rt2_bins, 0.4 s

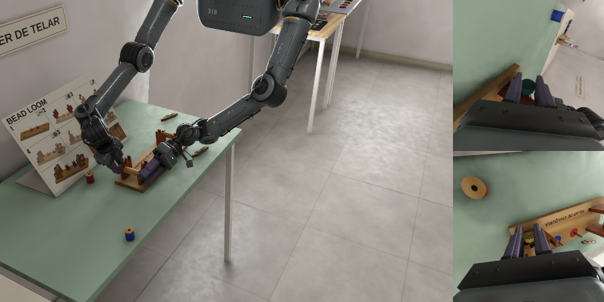R 518 -239 58, -36 0 -93, -93 -1 36, 23. L 515 -121 56, 85 -30 -43, 45 0 89, 28. Base. Camera 1431 608 952, -75 -34 -57, -43 90 1

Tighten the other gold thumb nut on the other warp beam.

0 132 127 133 127 128 129 159 130 126 134 125 131 129 143 128 128 128
